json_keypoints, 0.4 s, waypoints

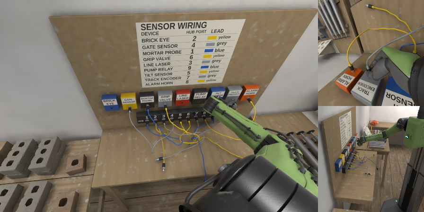R 358 -703 1061, 19 -98 1, -24 -6 -97, 2, tips 18 36 124, 16 60 125, 7 45 62, -10 43 55. Base. Head -34 46. Camera 116 -45 1625, 58 -39 -72, -56 -83 0
{"arm": {"points": [335.0, -585.2, 1059.4, 360.8, -702.3, 1071.0, 355.7, -703.5, 1050.1], "thumb": [18.1, 35.9, 123.6], "index": [15.6, 59.6, 125.1], "middle": [6.8, 45.4, 62.2], "ring": [-10.0, 43.2, 55.4]}, "base": [0.0, 0.0, 0.000], "head": [-0.599, 0.800]}

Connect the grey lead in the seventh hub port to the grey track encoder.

{"arm": {"points": [337.6, -586.9, 1060.2, 363.7, -704.0, 1071.1, 358.9, -705.1, 1051.7], "thumb": [19.9, 69.4, 106.7], "index": [22.9, 25.4, 106.9], "middle": [6.7, 45.0, 62.7], "ring": [-10.0, 42.8, 55.8]}}
